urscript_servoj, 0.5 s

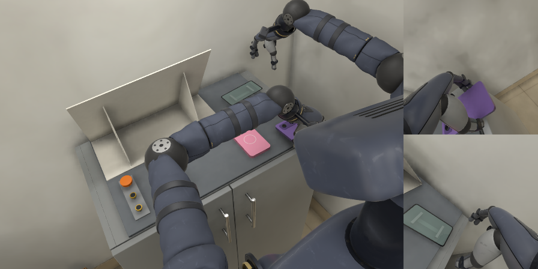R joints 92 29 -78 51 -103 64 -170, 759 -234 131, 1 0 -100, 97 23 1, 81, tips 15 -1 125, 24 94 126, 6 95 125, -10 40 66, -21 39 60. L joints 86 0 -89 84 84 -54 3, 452 -210 41, 0 -1 -100, -15 99 0, 65, tips 15 -7 125, 24 -87 126, 6 -87 125, -10 -41 57, -22 -41 52. Torso joints 656. Base. Camera -39 222 739, 67 -16 -72, -35 -93 -12
servoj([1.5972, 0.5023, -1.3531, 0.8943, -1.8034, 1.1206, -2.9737]) # right
rq_move(41) # right
set_thumb([0.015, -0.001, 0.125]) # right
set_index([0.024, 0.094, 0.126]) # right
set_middle([0.006, 0.095, 0.125]) # right
set_ring([-0.010, 0.040, 0.066]) # right
set_little([-0.021, 0.039, 0.060]) # right
servoj([1.4967, -0.0051, -1.5463, 1.4638, 1.4636, -0.9373, 0.0549]) # left
rq_move(83) # left
set_thumb([0.015, -0.007, 0.125]) # left
set_index([0.024, -0.087, 0.126]) # left
set_middle([0.006, -0.087, 0.125]) # left
set_ring([-0.010, -0.041, 0.057]) # left
set_little([-0.022, -0.041, 0.052]) # left
set_torso([0.656])
set_base([0.000, 0.000, 0.0000])

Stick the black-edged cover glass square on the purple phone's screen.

servoj([1.5973, 0.5030, -1.3533, 0.8963, -1.8041, 1.1208, -2.9723]) # right
set_thumb([0.015, -0.001, 0.124]) # right
set_index([0.024, 0.095, 0.125]) # right
servoj([1.5289, -0.0059, -1.5128, 1.4654, 1.4899, -0.9742, 0.0560]) # left
rq_move(122) # left
set_thumb([0.017, -0.041, 0.119]) # left
set_index([0.023, -0.071, 0.125]) # left
set_middle([0.006, -0.070, 0.122]) # left
set_ring([-0.011, -0.042, 0.057]) # left
set_little([-0.022, -0.042, 0.051]) # left
set_base([0.000, 0.000, 0.0002])
